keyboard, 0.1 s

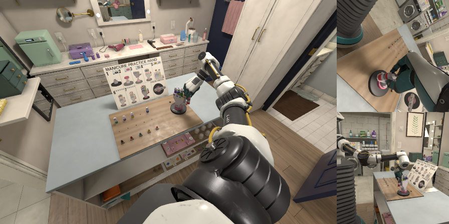R 139 517 620, -16 97 18, -76 0 -65, 9, tips 15 30 124, 15 63 126, 6 43 74, -10 40 66, -21 39 59. Base. Head -48 46. Camera 677, 1 73 68, 100 -1 0

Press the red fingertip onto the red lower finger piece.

> x1 thumb 0 -3 0 index 0 -3 0
